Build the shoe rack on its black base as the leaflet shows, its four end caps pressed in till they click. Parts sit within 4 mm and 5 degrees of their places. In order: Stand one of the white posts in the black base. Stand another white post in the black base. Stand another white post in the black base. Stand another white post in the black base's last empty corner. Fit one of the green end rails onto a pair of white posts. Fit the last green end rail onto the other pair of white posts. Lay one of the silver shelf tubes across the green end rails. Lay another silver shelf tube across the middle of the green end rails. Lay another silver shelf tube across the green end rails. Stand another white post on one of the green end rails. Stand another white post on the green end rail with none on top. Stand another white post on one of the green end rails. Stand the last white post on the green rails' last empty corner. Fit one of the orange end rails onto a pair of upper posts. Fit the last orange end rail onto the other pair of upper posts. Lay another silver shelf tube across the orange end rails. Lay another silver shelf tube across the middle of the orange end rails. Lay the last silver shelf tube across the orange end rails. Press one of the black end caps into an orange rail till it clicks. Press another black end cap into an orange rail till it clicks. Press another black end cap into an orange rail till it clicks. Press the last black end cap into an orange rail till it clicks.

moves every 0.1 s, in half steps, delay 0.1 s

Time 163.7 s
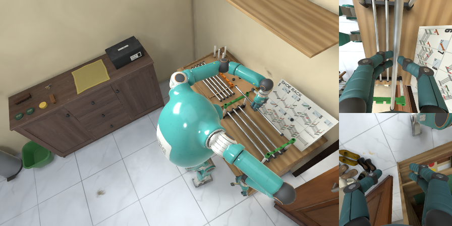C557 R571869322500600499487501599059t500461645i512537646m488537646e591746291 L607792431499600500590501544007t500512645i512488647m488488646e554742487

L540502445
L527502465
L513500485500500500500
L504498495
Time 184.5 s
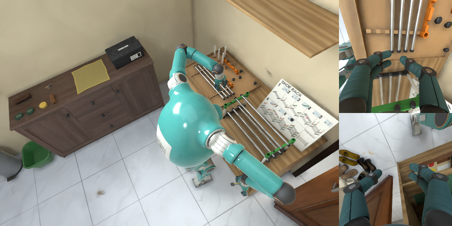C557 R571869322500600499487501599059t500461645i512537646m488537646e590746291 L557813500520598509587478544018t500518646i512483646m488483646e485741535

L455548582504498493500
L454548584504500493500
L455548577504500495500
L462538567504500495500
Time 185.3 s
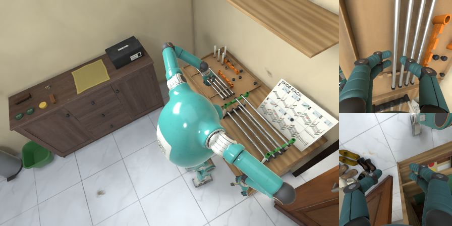C557 R571869322500600499487501599059t500461645i512537646m488537646e590746291 L540830529527595513585470544018t500518646i512483646m488483646e463734534

hold
hold
hold
hold
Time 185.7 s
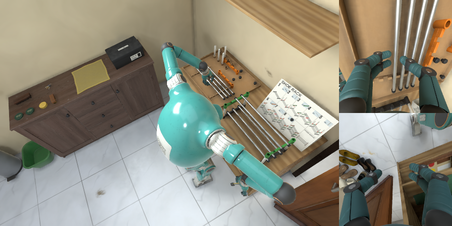C557 R571869322500600499487501599059t500461645i512537646m488537646e590746291 L539831531527595514585470544018t500518646i512483646m488483646e462734534

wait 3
L494508516
L489516535
L484524547
L484526547500500497500
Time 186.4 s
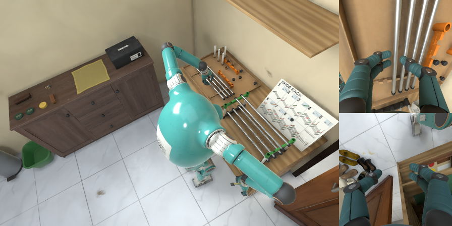C557 R571869322500600499487501599059t500461645i512537646m488537646e590746291 L538833534527595513585470544018t500518646i512483646m488483646e462734534

L492528535
L501526521
L505526509
L506522505
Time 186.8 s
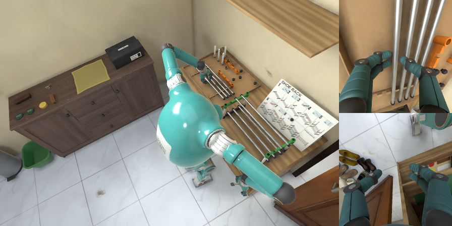C557 R571869322500600499487501599059t500461645i512537646m488537646e590746291 L537839542528595513584469544018t500518646i512483646m488483646e462736534

L503514503
hold
hold
Lt500496500i500503500m500504500
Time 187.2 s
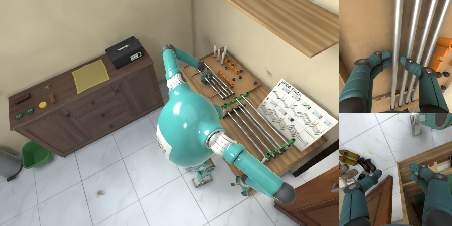C557 R571869322500600499487501599059t500461645i512537646m488537646e590746291 L537842542528595513584469544018t500518646i512483646m488483646e463739534

Lt500495500i500504500m500505500
Lt500495500i500504500
Lt500495500i500504500m500502500
Lt500495498i500503499m500504499
Lt500486493i500510496m500511495
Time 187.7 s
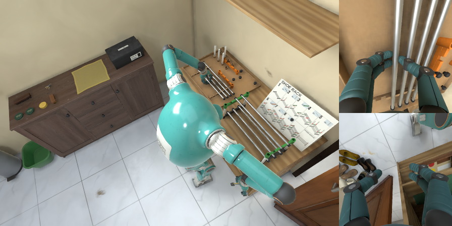C557 R571869322500600499487501599059t500461645i512537646m488537646e590746291 L537842542528595513584469544011t500514646i512486647m488486647e463739534

Lt500477487i500517492m500519491
Lt500475486i500520491m500521490
Li500520491
hold
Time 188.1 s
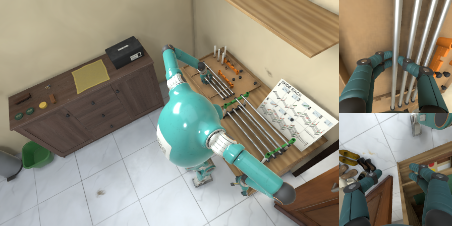C557 R571869322500600499487501599059t500461645i512537646m488537646e590746291 L537842542528595513584469544008t500512645i512487646m488487646e463739534

hold
L501478498m500521490
L504454495e496466499
L511428486499498502500e494456498
L517416473497494503500e495460496
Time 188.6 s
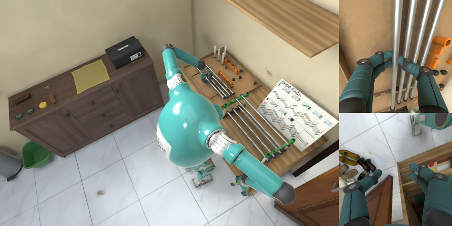C557 R571869322500600499487501599059t500461645i512537646m488537646e591746291 L538837542528595514584469544008t500512645i512487646m488487646e462735534

L526408462496486505500e500464497
L530410455495480506500e516472500
L533414447491478508500
L536416444491478508500
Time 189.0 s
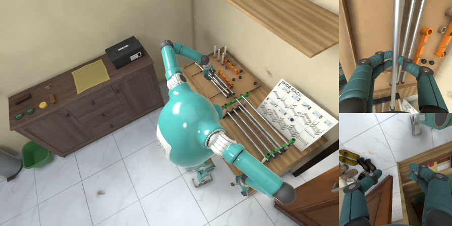C557 R571869322499600499487501599059t500461645i512537646m488537646e590746291 L543818535524596514581473552008t500512645i512487646m488487646e463728533

L539414441492480506500
L535426433492480506500
L537436424492478506500
L537448414491478508500
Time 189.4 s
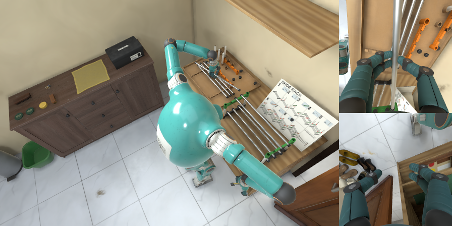C557 R571869322500600499487501599059t500461645i512537646m488537646e591746291 L550801522517598511573480566008t500512645i512487646m488487646e470727534

L537466409492478509500
L538480404494478508500
L539488400492478506500e600520489
L539488403492478506500
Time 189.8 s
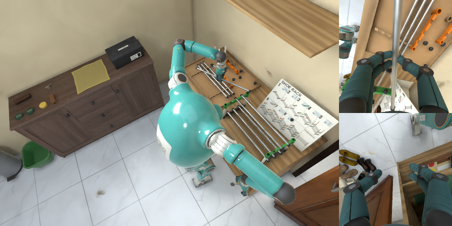C557 R571869322499600499487501599059t500461645i512537646m488537646e591746291 L558793502509599508562488578008t500512645i512487646m488487646e487731535

L539488410492482506500
L532490420493486505500
L524492442496490502500
L515496463497494500500
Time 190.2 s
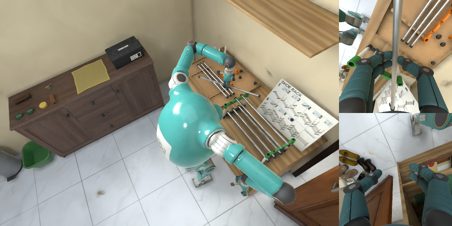C557 R571869322499600499487501599059t500461645i512537646m488537646e591746291 L566790483504600504551495586008t500512645i512487646m488487646e507735531

L508500481
L502500494
hold
hold
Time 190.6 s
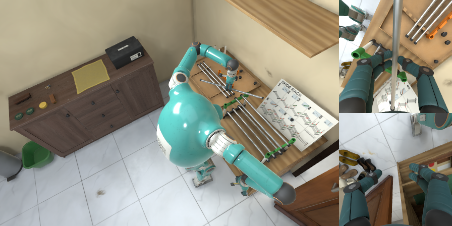C557 R571869322500600499487501599059t500461645i512537646m488537646e591746291 L568790478504600503549496587008t500512645i512487646m488487646e512736529

B500500497
B500501489
Lt500477488i500520490 B499502476
B499503464
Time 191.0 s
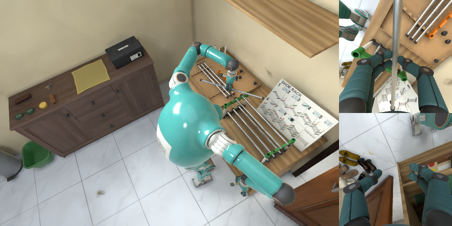C557 R570869321499600499488501599059t500461645i512537646m488537646e589746290 L569790477504600503550496586008t500512645i512487646m488487646e514735529

B499503452
B499504442
B499505434
B499505429
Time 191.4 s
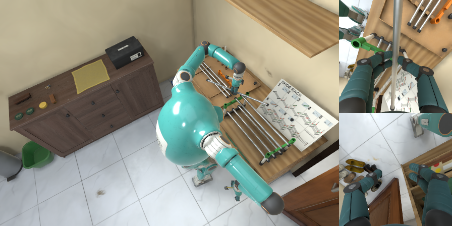C557 R558869313499600499501501600059t500461645i512537646m488537646e573746279 L578790468504600502561496579007t500512645i512487646m488487646e530735526

B499505424
B499505422
B499506422
B498506425
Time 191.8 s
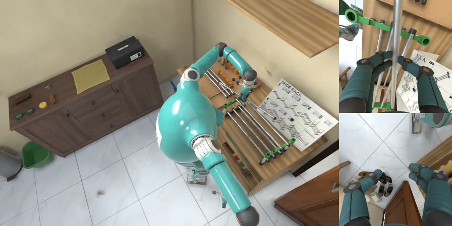C557 R537869303499600500523501597059t500461645i512537646m488537646e544746267 L590790450504600501577496563007t500512645i512487646m488487646e557735517

B498505430
B499504436
B499504444
B499503454
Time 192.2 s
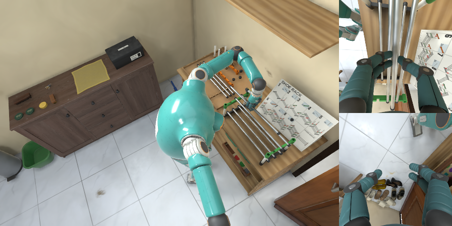C557 R515869299499600500543501590059t500461645i512537646m488537646e514746262 L598790431505600500589496546007t500512645i512487646m488487646e579735504

B500502465
B500502478
B500501490
L500500500
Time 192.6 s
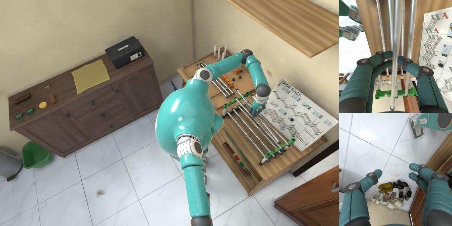C557 R503869298499600500553500585059t500461645i512537646m488537646e498746262 L600790420505600500593496536007t500512645i512487646m488487646e590735495

hold
hold
hold
L489494485500498500500
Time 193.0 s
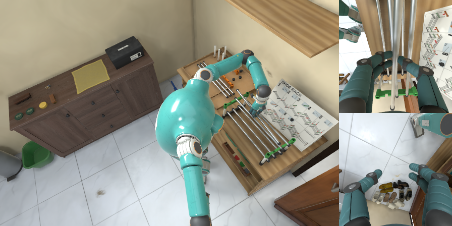C557 R503869298499600500553501585059t500461645i512537646m488537646e498746262 L601790420505600500593496535007t500512645i512487646m488487646e590735495

L476492470500494503500
L466504456501490506500
L463520451499488507500
L469524459498490506500
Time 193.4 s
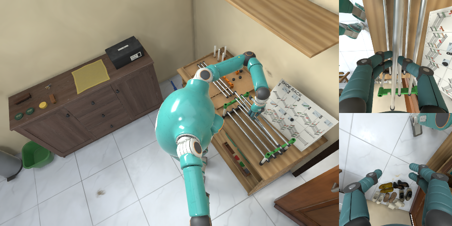C557 R503869298499600500553501585059t500461645i512537646m488537646e498746262 L596790415503600500592498539007t500512645i512487646m488487646e593736489

L478520474499492504500
L487510487
hold
hold
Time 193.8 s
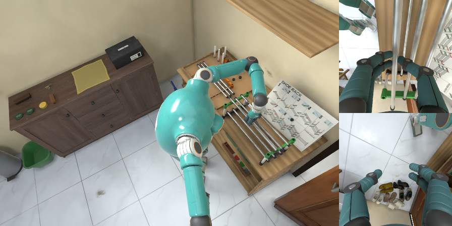C557 R503869298499600500553501585059t500461645i512537646m488537646e498746262 L591794408499600500590501544007t500512645i512487646m488487646e595740483

L502500501
hold
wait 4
L500502500
L501506498
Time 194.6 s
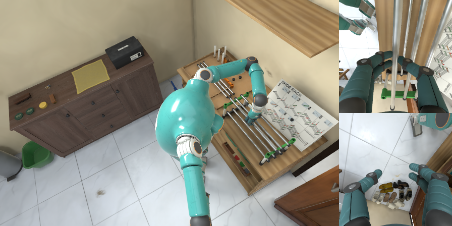C557 R503869298499600500553501585059t500461645i512537646m488537646e498746262 L591794408499600499590501544007t500512645i512487646m488487646e595740483

L503508497503500500500
L504510495504500501500
L504510495
L503510497502500501500
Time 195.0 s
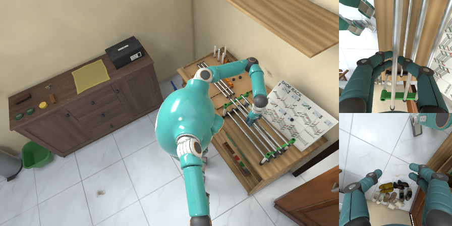C557 R503869298499600500553501585059t500461645i512537646m488537646e498746262 L592795408499600501590500544007t500512645i512487646m488487646e595741482

L501510498502500501500
L501510498
L500510500
L500510500
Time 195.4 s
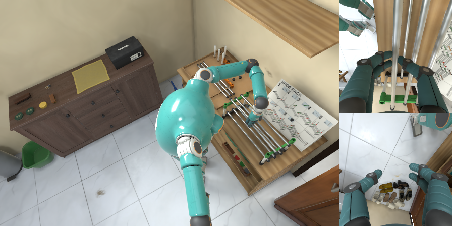C557 R503869298499600500553501585059t500461645i512537646m488537646e498746262 L592798407498600502590501544007t500512645i512487646m488487646e596742481

L500510500
L499510502
L496510505
L496508507
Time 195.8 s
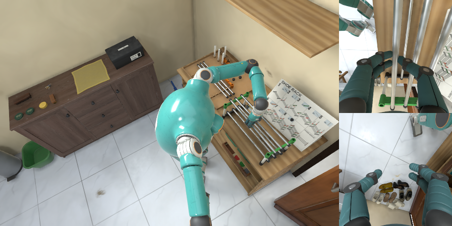C557 R503869298499600500553501585059t500461645i512537646m488537646e498746262 L592800407498600502590501544007t500512645i512487646m488487646e595743481

L496506507
L499506504498500499500
L500508500497500497500
L501510498
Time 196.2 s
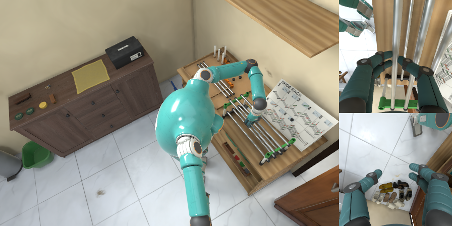C557 R503869298499600500553501585059t500461645i512537646m488537646e498746262 L591802409499600502590500544007t500512645i512487646m488487646e595744482

L501510498497500500500t500478489i500521490m500521490
L501510498497500500500
L500508500
L500500500
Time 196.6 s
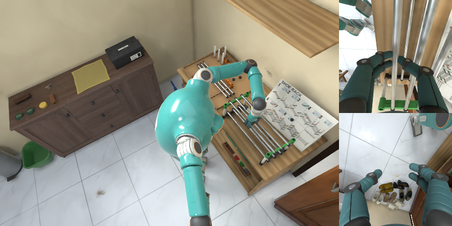C557 R503869298499600500553501585059t500461645i512537646m488537646e498746262 L592804408499600499590501544007t500512645i512487646m488487646e594745483

hold
L500500500
hold
hold
hold
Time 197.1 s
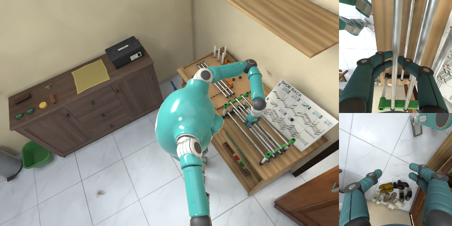C557 R503869298499600500553501585059t500461645i512537646m488537646e498746262 L591804408499600499590501544008t500512645i512487646m488488646e594745483

Lt500484493i500515494m500515494
Lt500495498i500504498m500505498
Lt500501500i500499500m500499500
Lt500502500i500498500m500498500
Lt500503500i500497500m500497500
hold
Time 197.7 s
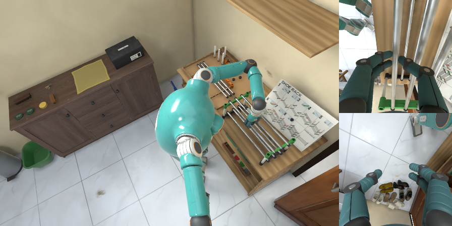C557 R503869298499600500553501585059t500461645i512537646m488537646e498746262 L591803408499600499590501544012t500515646i512485646m488485646e594745483

hold
Lt500501500
L500496500t500505500i500496500m500495500
L500478500t500507500i500494500m500493500
L501462506
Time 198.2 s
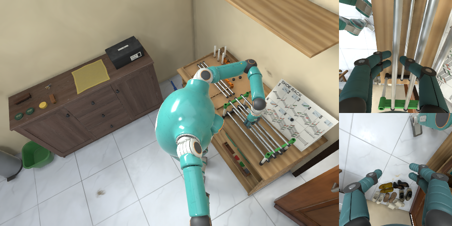C557 R503869298499600500553501585059t500461645i512537646m488537646e498746262 L591803408499600499590501544019t500519646i512482646m488482646e594745483

L499458523t500504500
L496466546i500498500
L494474573
L490482596
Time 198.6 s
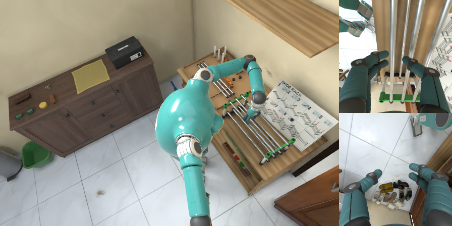C557 R503869298499600500553501585059t500461645i512537646m488537646e498746262 L591795415500600499590501544029t500524646i512478646m488477646e593740488

L490488609
L492492613
L492496613500500503500
L492500610
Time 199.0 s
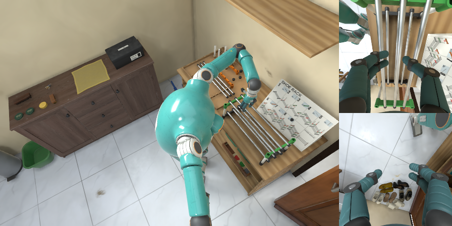C557 R503869298499600500553501585059t500461645i512537646m488537646e498746262 L589792438500600499590501544030t500524646i512477646m488477646e581734510

L492504610
L492504613500500503500
L494504614
L492506613
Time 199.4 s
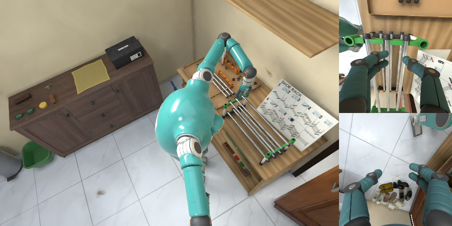C557 R503869298499600500553501585059t500461645i512537646m488537646e498746262 L587793462498600498589503545030t500524646i512477646m488477646e559723528

L493508611
L493510611499500502500
L493510611e426446498
L493510611
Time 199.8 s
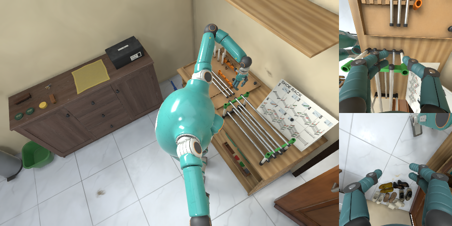C557 R503869298499600500553501585059t500461645i512537646m488537646e498746262 L586795486497600498589504545030t500524646i512477646m488477646e537707532

L493510611502500501500
L492512613
L492512613500500503500
L493510611
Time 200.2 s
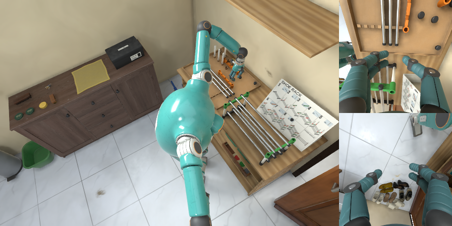C557 R503869298499600500553501585059t500461645i512537646m488537646e498746262 L584797510496600498589505545030t500524646i512477646m488477646e526699531

L493510611
L490508612
L490508612
L490510612500500503500e504518508
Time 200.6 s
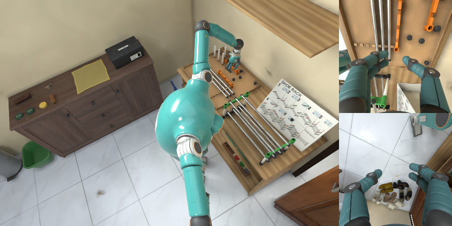C557 R503869298499600500553501585059t500461645i512537646m488537646e498746262 L582799534495600497589505545030t500524646i512477646m488477646e524698530

L489510610
L490510609
L489508610
L486512611500502503500
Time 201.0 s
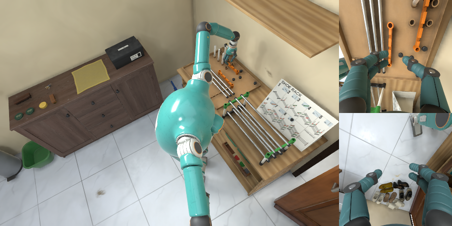C557 R503869298499600500553501585059t500461645i512537646m488537646e498746262 L580801558494600497589507545030t500524646i512477646m488477646e526702532

L486512611
L487512609
L488512602
L487510588
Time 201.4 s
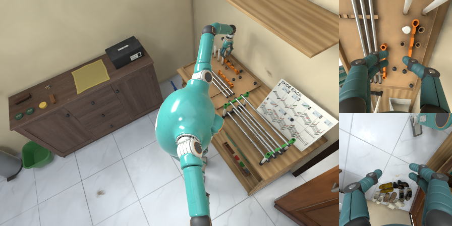C557 R503869298499600500553501585059t500461645i512537646m488537646e498746262 L577804581493600496589508545030t500524646i512477646m488477646e534710534

L491508568
L494504547
L498502524
L498500509
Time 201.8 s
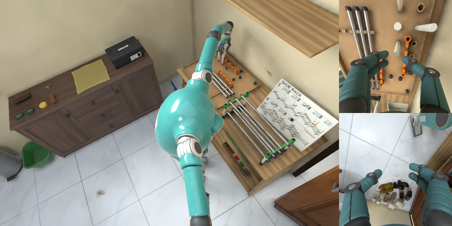C557 R503869298499600500553501585059t500461645i512537646m488537646e498746262 L575806594493600497589508545030t500524646i512477646m488477646e543722535

hold
hold
hold
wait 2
L503514500499500502500t500495500i500504500m500505500
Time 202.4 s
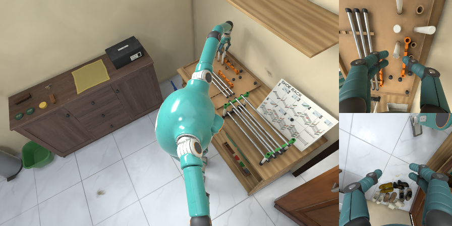C557 R503869298499600500553501585059t500461645i512537646m488537646e498746262 L575806594493600497589508545030t500524646i512477646m488477646e543723535

L504528498
L504536498
L502532501t500498499i500501500m500501500
L500528500t500492498i500505499m500505499
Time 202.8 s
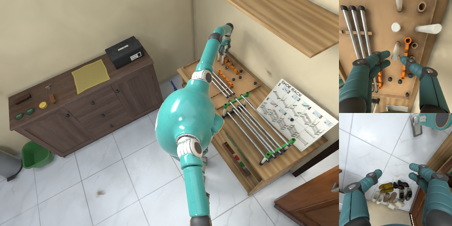C557 R503869298499600500553501585059t500461645i512537646m488537646e498746262 L576811594492600496589509545021t500519646i512481646m488481646e545727535

L500522500t500498499i500501500m500501500
L500512500t500494498i500504499m500505499
Lt500504501i500499501m500499501
hold
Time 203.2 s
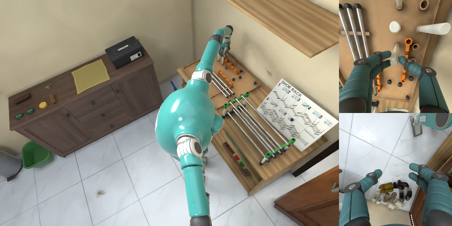C557 R503869298499600500553501585059t500461645i512537646m488537646e498746262 L575815594492600496589509545013t500515644i512483646m488484646e546730535

L500500500t500500502i500502501m500503501
Lt500497501i500504500m500505500
Lt500496500i500505500m500506500
Lt500495500i500505500m500506500
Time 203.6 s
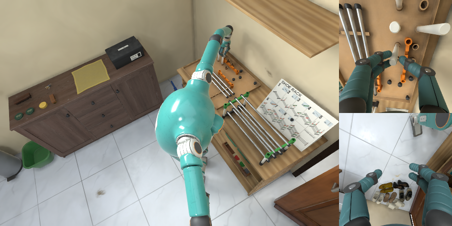C557 R503869298499600500553501585059t500461645i512537646m488537646e498746262 L575815594492600497589508545012t500515646i512485647m488487647e546730535

Lt500495500i500505500m500506500
Lt500499500i500505500m500506500
Lt500496498i500503498m500504498
Lt500490495i500508496m500507496
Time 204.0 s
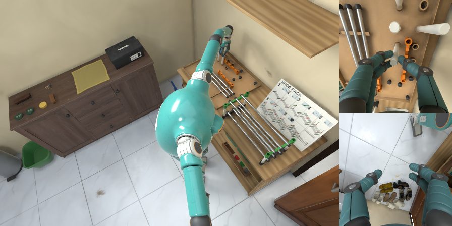C557 R503869298499600500553501585059t500461645i512537646m488537646e498746262 L575815594492600497589508545007t500514646i512488647m488491648e546730535

Lt500482492i500511495m500511494
Lt500483491i500512495m500511494
Lt500483492i500512495m500512495
Li500513495
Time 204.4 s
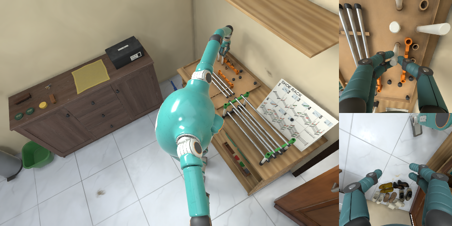C557 R503869298499600500553501585059t500461645i512537646m488537646e498746262 L575815594492600496589508545004t500511645i512489646m488492646e546730535

Lt500485493
hold
hold
L500476500
L500452497
